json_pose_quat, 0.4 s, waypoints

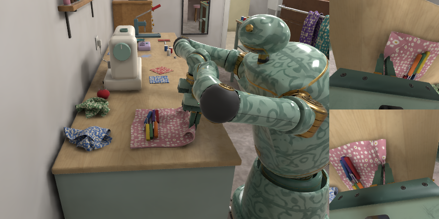R 458 -98 177, 17 0 -99, -98 2 -17, 7. L 460 54 177, 17 0 -99, 99 -2 17, 5. Base. Camera 622 902 686, -6 -89 -46, -100 7 0
{"right": {"position": [0.458, -0.098, 0.177], "rotation": [0.061, -0.697, 0.712, -0.061], "gripper": 0.007}, "left": {"position": [0.460, 0.054, 0.177], "rotation": [0.061, 0.713, 0.696, 0.059], "gripper": 0.005}, "base": [0.000, 0.000, 0.000]}

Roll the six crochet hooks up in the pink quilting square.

{"right": {"position": [0.443, -0.096, 0.159], "rotation": [0.061, -0.697, 0.712, -0.062], "gripper": 0.006}, "left": {"position": [0.443, 0.056, 0.158], "rotation": [0.060, 0.713, 0.696, 0.059], "gripper": 0.004}}
